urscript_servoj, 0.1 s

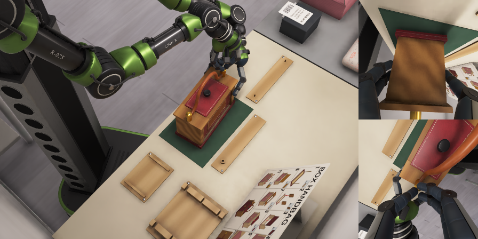R joints -51 18 74 -25 -62 -138, 458 183 983, -2 -1 -100, -96 -27 2, 0, tips 0 -9 146, 12 6 145, -12 6 145. L joints 23 15 41 69 -72 125, 455 182 871, -27 -76 -59, 94 -33 0, 96, tips 0 57 145, 12 -56 146, -12 -56 147. Torso joints 836. Base. Camera 551 -637 2039, -15 48 -86, 97 24 -4
servoj([-0.8935, 0.3198, 1.2883, -0.4368, -1.0745, -2.4164]) # right
rq_move(255) # right
set_thumb([0.000, -0.009, 0.146]) # right
set_index([0.012, 0.006, 0.145]) # right
set_middle([-0.012, 0.006, 0.145]) # right
servoj([0.3969, 0.2685, 0.7078, 1.2062, -1.2645, 2.1849]) # left
rq_move(62) # left
set_thumb([0.000, 0.057, 0.145]) # left
set_index([0.012, -0.056, 0.146]) # left
set_middle([-0.012, -0.056, 0.147]) # left
set_torso([0.836])
set_base([0.000, 0.000, 0.0000])

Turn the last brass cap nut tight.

servoj([-0.8470, 0.2864, 1.3192, -0.1657, -0.9301, -2.8778]) # right
set_thumb([0.000, -0.009, 0.145]) # right
set_index([0.012, 0.006, 0.146]) # right
servoj([0.3975, 0.2706, 0.7038, 1.2062, -1.2651, 2.1826]) # left
rq_move(92) # left
set_thumb([0.000, 0.055, 0.145]) # left
set_index([0.012, -0.053, 0.146]) # left
set_middle([-0.012, -0.055, 0.147]) # left
set_base([0.000, 0.000, -0.0002])
